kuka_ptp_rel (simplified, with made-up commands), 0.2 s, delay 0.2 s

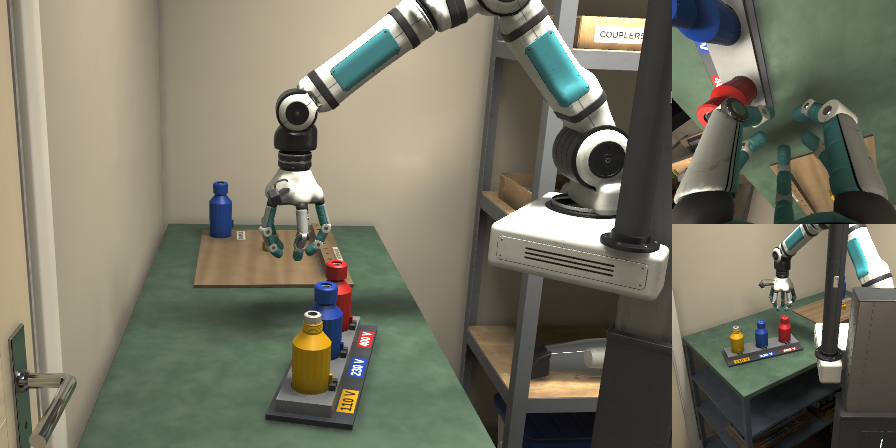R joints -39 30 99 0 51 76, 489 346 167, 0 0 -100, 79 -61 0, 46, tips 0 -31 147, 29 -9 146, 18 25 147, -18 25 146, -29 -10 146. Torso joints 728. Base. Camera -265 1391 581, 51 -81 -27, -84 -55 4

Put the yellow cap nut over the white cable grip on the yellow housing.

PTP_REL {A1 5.28, A2 2.51, A3 -2.43, A4 0.18, A5 -0.10, A6 -17.80}
GRIP(46.1)
